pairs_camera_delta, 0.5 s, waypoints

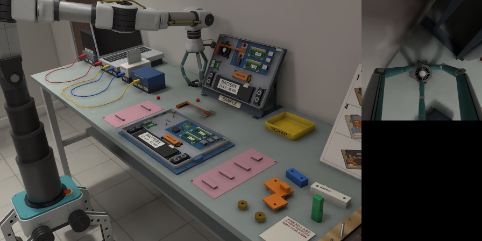R 73 -173 1770, 7 89 46, -69 38 -62, 52, tips 0 -31 199, 28 16 199, -28 17 200. Base. Camera 680, -8 -88 -46

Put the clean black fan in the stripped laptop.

position x=-27 y=-29 z=-40 rotation rx=-0.3 ry=-1.2 rz=-0.8 grip=-15 thumb thumb_x=+0 thumb_y=+15 thumb_z=-4 index index_x=-21 index_y=-12 index_z=-6 middle middle_x=+21 middle_y=-12 middle_z=-6 | base forward=+0 left=+0 turn_left=+0.0
